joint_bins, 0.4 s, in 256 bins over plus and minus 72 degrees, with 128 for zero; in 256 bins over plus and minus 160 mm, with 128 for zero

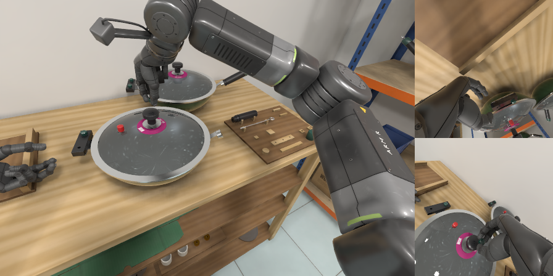R joints 109 38 -75 94 72 -89 50, 575 -160 214, -1 -1 -100, 100 7 -1, 9, tips 15 35 124, 24 58 125, 6 59 125, -10 41 60, -22 40 54. L joints 75 34 -54 66 111 -80 115, 612 97 97, 1 -100 0, 0 0 100, 38, tips 15 -20 124, 24 -73 126, 6 -74 125, -10 -40 66, -22 -40 59. Torso joints 206. Base. Head -30 33. Camera 137 -45 461, 65 -42 -64, -50 -87 7

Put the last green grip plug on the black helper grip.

123 109 130 110 130 140 108 0 128 129 127 128 128 128 128 128 128 127 129 127 128 128 128 128 128 128 128 128 128 128 101 128 128 128 128 128 128 128 128 128 128 128 128 128 128 128 128 128 128 128 128 128
